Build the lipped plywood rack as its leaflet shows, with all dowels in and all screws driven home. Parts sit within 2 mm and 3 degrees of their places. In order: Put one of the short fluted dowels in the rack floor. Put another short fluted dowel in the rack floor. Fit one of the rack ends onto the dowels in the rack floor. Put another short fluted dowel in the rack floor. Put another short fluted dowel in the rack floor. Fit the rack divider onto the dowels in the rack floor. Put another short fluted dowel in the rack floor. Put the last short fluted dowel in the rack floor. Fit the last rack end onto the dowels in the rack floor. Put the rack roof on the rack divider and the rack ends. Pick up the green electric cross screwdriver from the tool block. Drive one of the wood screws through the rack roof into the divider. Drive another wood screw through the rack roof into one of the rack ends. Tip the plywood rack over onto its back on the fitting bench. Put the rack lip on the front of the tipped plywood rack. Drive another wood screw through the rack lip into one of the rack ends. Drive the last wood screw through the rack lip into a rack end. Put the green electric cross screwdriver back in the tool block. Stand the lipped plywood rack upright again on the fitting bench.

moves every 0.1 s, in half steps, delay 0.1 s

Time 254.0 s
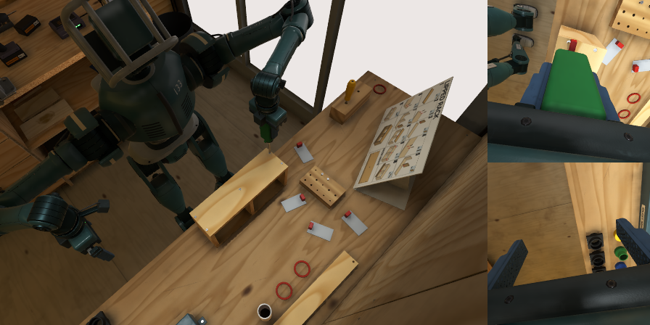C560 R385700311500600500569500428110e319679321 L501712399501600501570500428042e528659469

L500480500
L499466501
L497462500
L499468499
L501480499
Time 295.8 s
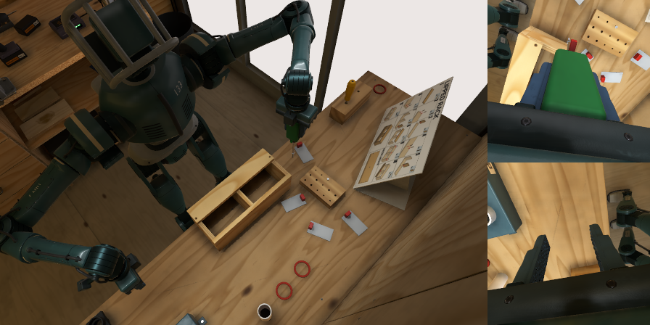C560 R402731293499600500433500574050e330686312 L518707396501600501579499439042e528661469

L430498513501518501500e496484499
L452500507501512501500
L475502504
L492500503499502501500
hold
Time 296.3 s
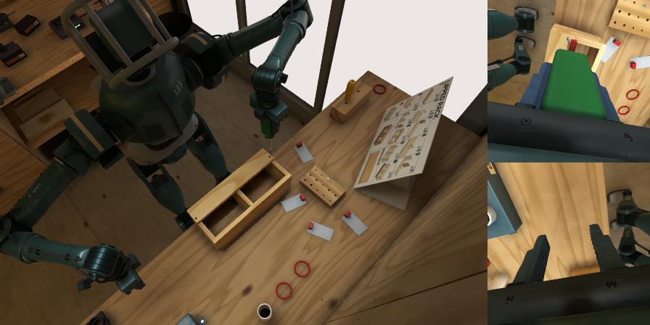C560 R402731293499600500433500574050e330686312 L501707400501600501569500427042e527658469

L500498500
L500500497
L498508496
L497514494
L496510496
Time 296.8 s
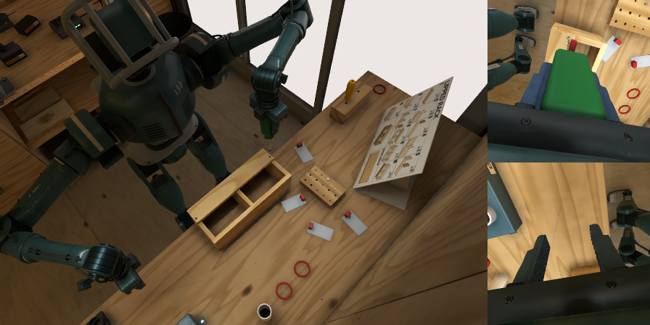C560 R402731293499600500433500574050e330686312 L501708399501600501568500427042e527659469

hold
L500498500
hold
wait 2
L500502500
L501508501
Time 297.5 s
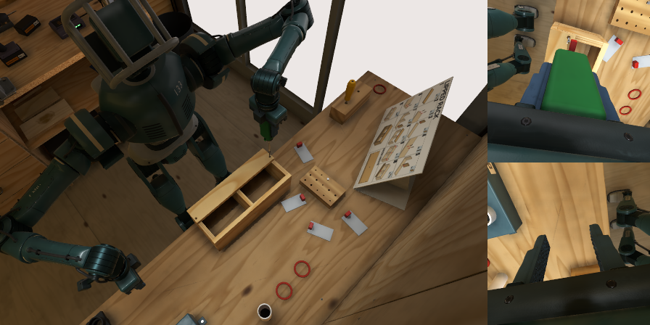C560 R402731293499600500433500574050e330686312 L501709399501600501568500427042e527659468

L501512501
L500512500
L497514500
L499514501
L500508500
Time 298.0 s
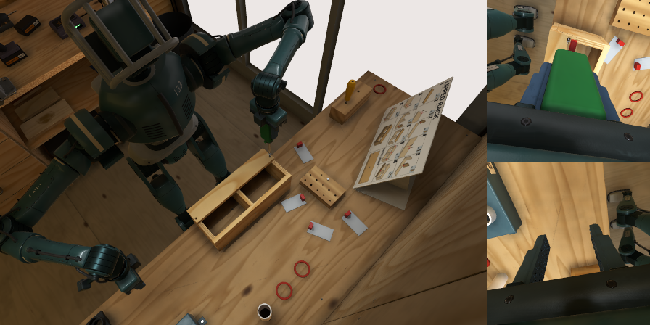C560 R402731293499600500433500574050e330686312 L501713399501600501568500427042e528661469

hold
hold
L500498500
L500504500
L500508503
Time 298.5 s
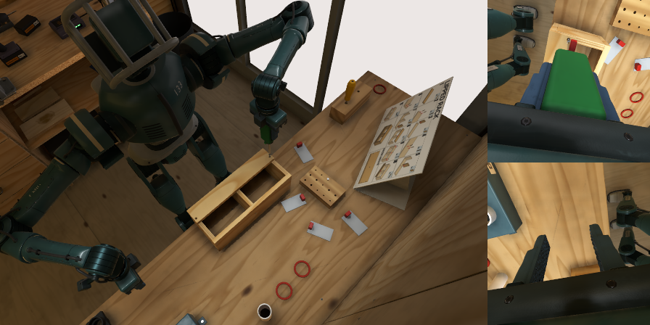C560 R402731293499600500433500574050e330686312 L501714399501600501568500427042e528661469

L500512503
L500514503
hold
hold
L500512500
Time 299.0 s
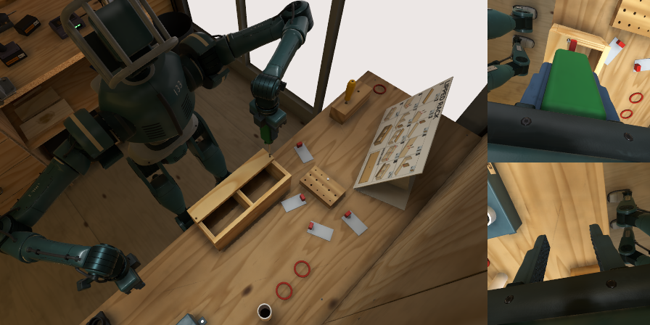C560 R402731293499600500433500574050e330686312 L501714399501600500569500427042e528662469

hold
L500510500
hold
L500510500
hold
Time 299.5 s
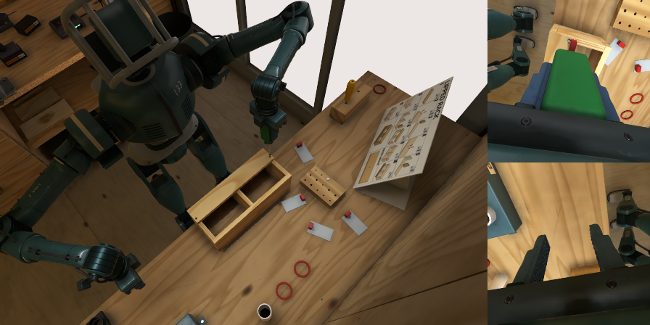C560 R402731293499600500433500574050e330686312 L501715399501600501569500427042e528662469

L500512500
hold
hold
hold
L500512500
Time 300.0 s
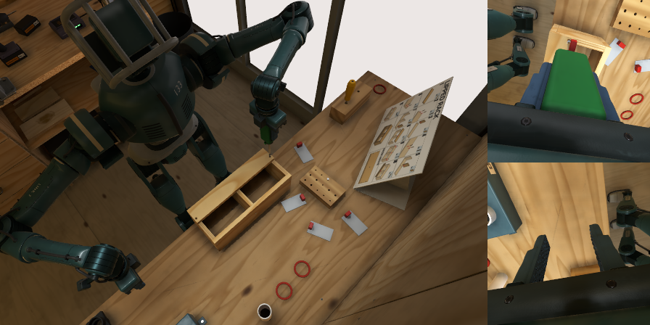C560 R402731293499600500433500574050e330686312 L501715399501600501569500427042e528662469

L500514500
L500516500
L501518499
hold
L500518500
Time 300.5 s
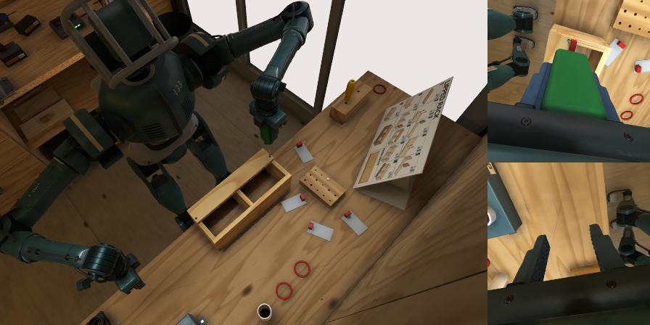C560 R402731293499600500433500574050e330686312 L501715399501600501569500428042e528662468

L500518500
L501518501
hold
L501518499
L501518499
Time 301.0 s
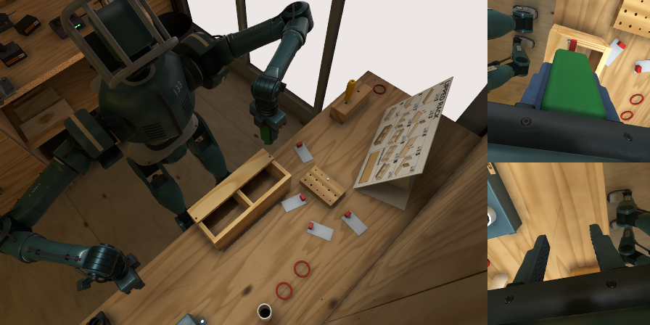C560 R402731293499600500433500574050e330686312 L501716399501600501569500428042e528662469

hold
hold
hold
L500516500
L500518500
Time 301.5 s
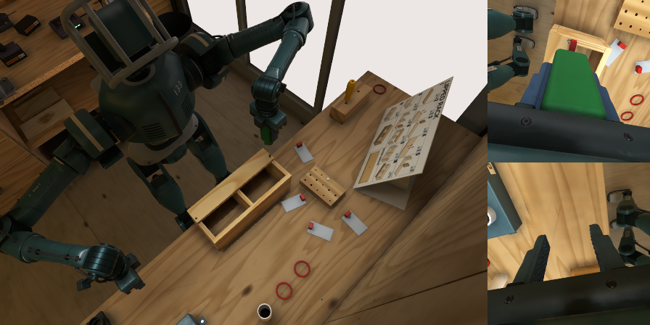C560 R402731293499600500433500574050e330686312 L501716399501600501569500428042e528662468

L500520500
L500522500
L501524499
L503524500
L503526500
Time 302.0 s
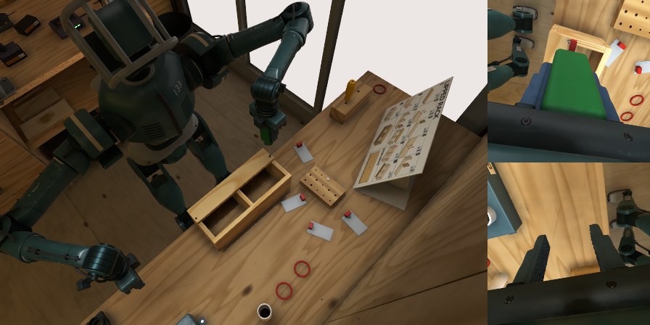C560 R402731293499600500433500574050e330686312 L501716399501600501569500428042e528662468

hold
hold
L500526500
hold
hold
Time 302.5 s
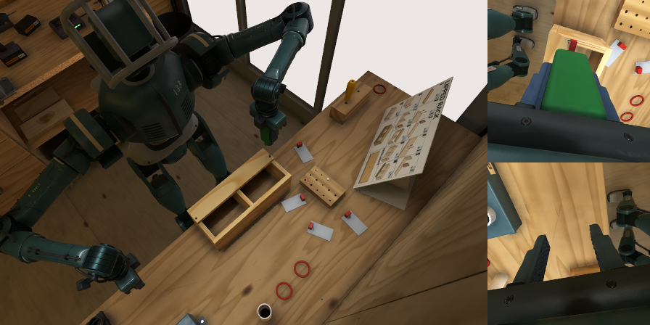C560 R402731293499600500433500574050e330686312 L501717399501600501569500428042e528663468

L503526500
hold
hold
L500526500
hold
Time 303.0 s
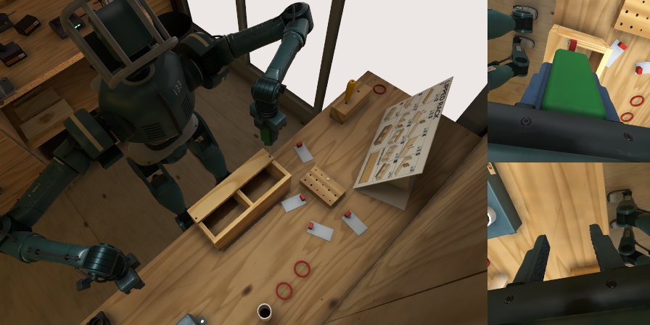C560 R402731293499600500433500574050e330686312 L501717399501600501570500428042e528663468

hold
L503526500
hold
L503526500
L500526500
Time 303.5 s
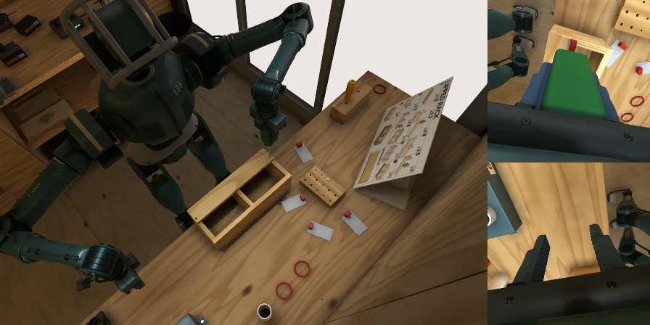C560 R402731293499600500433500574050e330686312 L501718399501600501570500428042e528663468

hold
L500526500
L503526500
hold
L503526500
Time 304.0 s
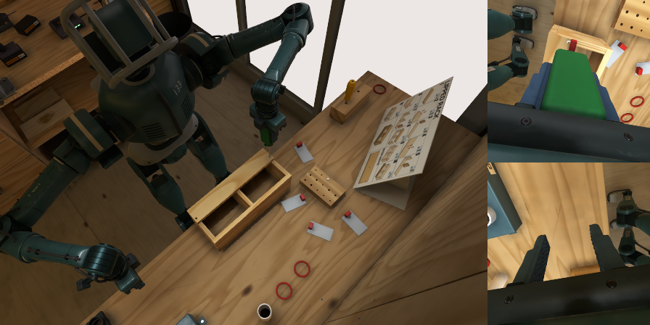C560 R402731293499600500433500574050e330686312 L501718399501600501570500428042e528663468

hold
L500526500
hold
hold
L503526500
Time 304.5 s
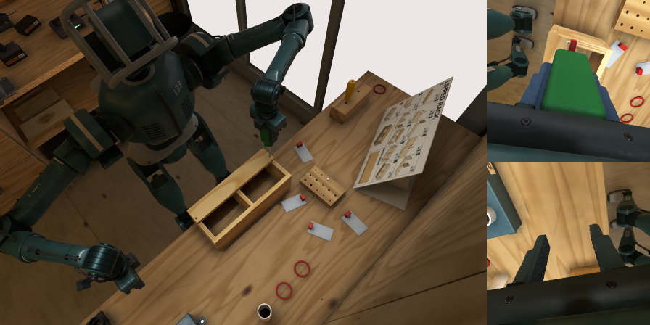C560 R402731293499600500433500574050e330686312 L501718399501600501570500428042e528663468

hold
L503526500
hold
L500526500
hold
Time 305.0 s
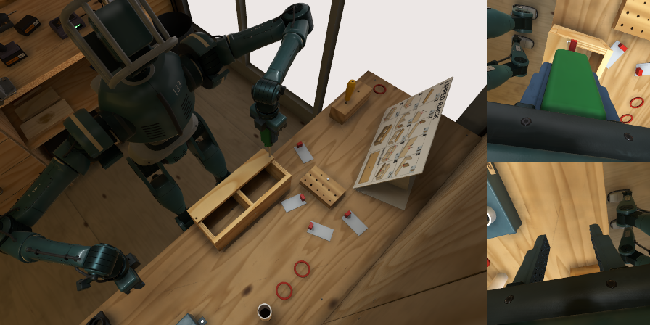C560 R402731293499600500433500574050e330686312 L501719399501600501570500429042e528663468

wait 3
L501526501
hold
L501528501
hold
L501526501
hold
hold
L501512501
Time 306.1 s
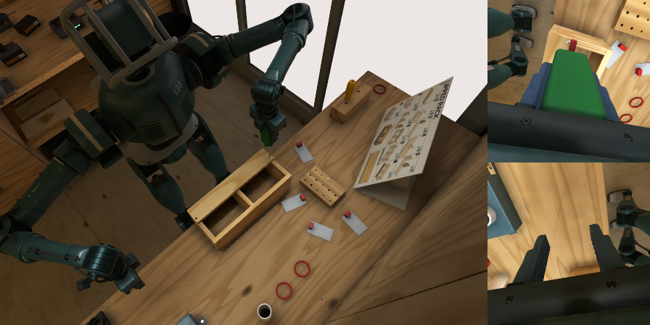C560 R402731293499600500433500574050e330686312 L501719399501600501571500429042e528664469

L501496501
L499480501
L499466501
L497462500
L500468500
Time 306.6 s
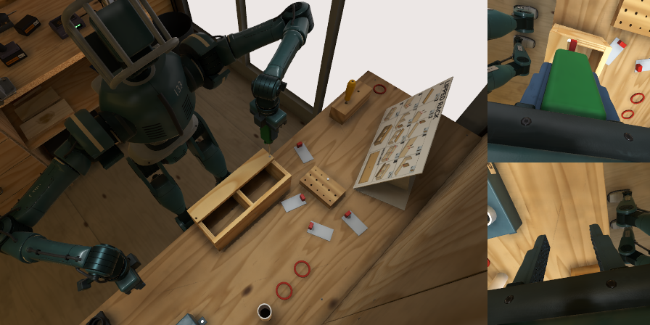C560 R402731293499600500433500574050e330686312 L501713400501600501568500427042e528662469

L500482500
hold
L500498500
hold
L504500498
L520508494500494500500
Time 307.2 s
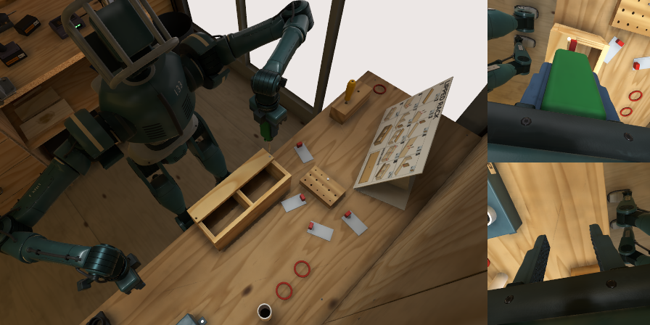C560 R402731293499600500433500574050e330686312 L501711400501600501568500427042e528661469

L541518489500488500500
L569528482500482500500
L591536476500476500500e504514496
L605544470500470500500e505514486
L611546467501470499500e508516477
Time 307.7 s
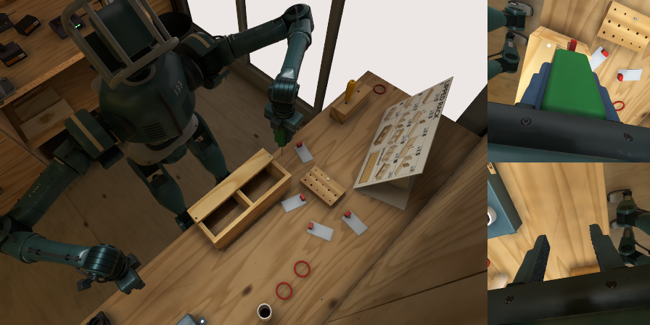C560 R402731293499600500433500574050e330686312 L515717396500600501577501437042e529664469

L612546468501470499500e509520467
L612546468499470499500e507516463
L605542470499472499500
L591536473500474497500
L569526480500480497500
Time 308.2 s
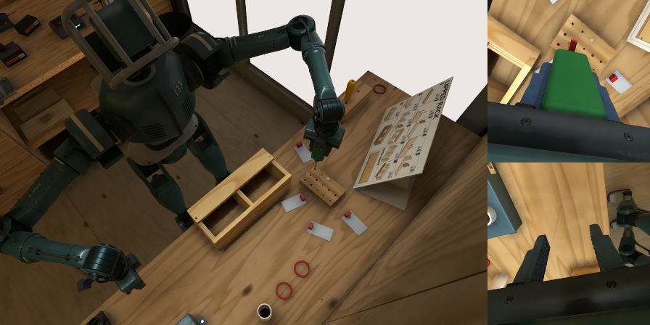C560 R402731293499600500433500574050e330686312 L544730387499600502592502461042e531669460

L545516487499488499500
L521506492
L506500497499498499500
hold
hold
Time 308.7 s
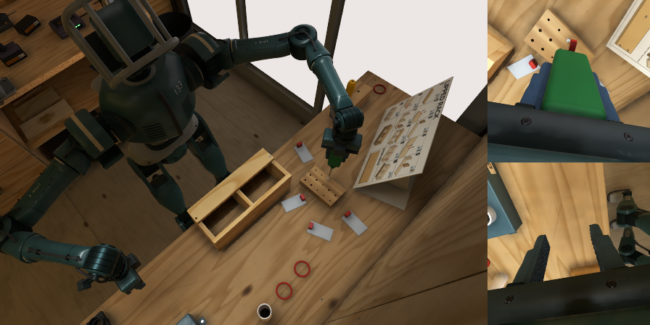C560 R402731293499600500433500574050e330686312 L555734384500600502596501471042e531672454

L497508497
L497520497
L497522497
L499516499
L499508499
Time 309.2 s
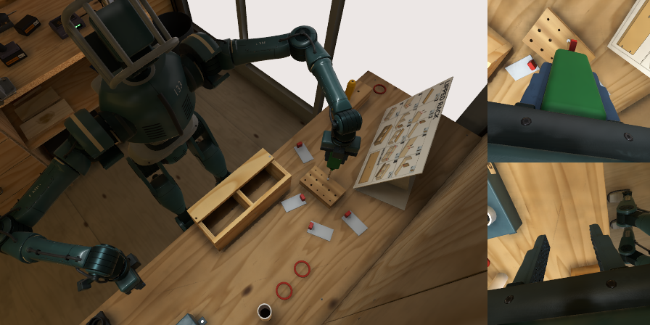C560 R402731293499600500433500574050e330686312 L555738384500600502596500471042e531673454

hold
hold
hold
L500502500
L501506501
L501508501
